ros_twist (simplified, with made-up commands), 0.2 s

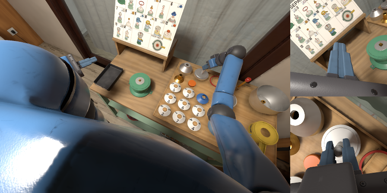R 737 -104 112, 30 29 -91, 70 -72 0, 17. L 324 411 324, 92 -33 -22, -39 -63 -67, 0. Base. Camera 87 28 723, 40 20 -90, 45 -89 0

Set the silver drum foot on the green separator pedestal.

right_twist: {linear: {x: -0.086, y: 0.071, z: 0.124}, angular: {x: 0.01, y: -0.01, z: 0.00}}
right_gripper: {position: 0.000}
left_twist: {linear: {x: 0.000, y: 0.000, z: 0.000}, angular: {x: 0.00, y: 0.00, z: 0.00}}
left_gripper: {position: 0.000}
cmd_vel: {linear: {x: 0.000, y: 0.000}, angular: {z: 0.00}}
